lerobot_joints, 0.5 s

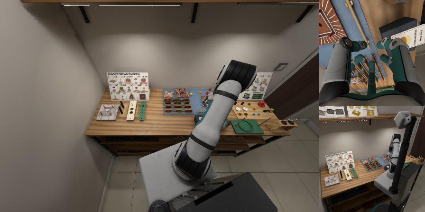R joints 53 42 91 2 47 -141, 412 -463 1018, 1 3 -100, 7 100 3, 45, tips 0 -31 147, 29 -9 146, 18 25 146, -18 25 146, -29 -9 146. Torso joints 821. Base. Camera 13 157 1761, 58 -22 -78, -35 -94 0
{"j1.pos": 53.4, "j2.pos": 42.4, "j3.pos": 91.4, "j4.pos": 1.9, "j5.pos": 47.3, "j6.pos": -140.7, "grip.pos": 29, "thumb_x.pos": 0.0, "thumb_y.pos": -30.9, "thumb_z.pos": 146.5, "index_x.pos": 29.4, "index_y.pos": -9.2, "index_z.pos": 146.2, "middle_x.pos": 18.0, "middle_y.pos": 24.6, "middle_z.pos": 146.2, "ring_x.pos": -18.0, "ring_y.pos": 24.6, "ring_z.pos": 146.2, "little_x.pos": -29.4, "little_y.pos": -9.2, "little_z.pos": 146.2, "t1.pos": 821.1, "forward.pos": 0.0, "left.pos": 0.0, "turn_left.pos": 0.0}

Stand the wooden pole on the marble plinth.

{"j1.pos": 54.9, "j2.pos": 50.6, "j3.pos": 82.7, "j4.pos": 2.2, "j5.pos": 47.5, "j6.pos": -142.4, "grip.pos": 29, "thumb_x.pos": 0.0, "thumb_y.pos": -30.5, "thumb_z.pos": 146.0, "index_x.pos": 29.9, "index_y.pos": -9.2, "index_z.pos": 146.4, "middle_x.pos": 18.4, "middle_y.pos": 25.0, "middle_z.pos": 146.4, "ring_x.pos": -18.4, "ring_y.pos": 25.0, "ring_z.pos": 146.4, "little_x.pos": -29.9, "little_y.pos": -9.2, "little_z.pos": 146.4, "t1.pos": 821.1, "forward.pos": 0.0, "left.pos": 0.0, "turn_left.pos": 0.0}
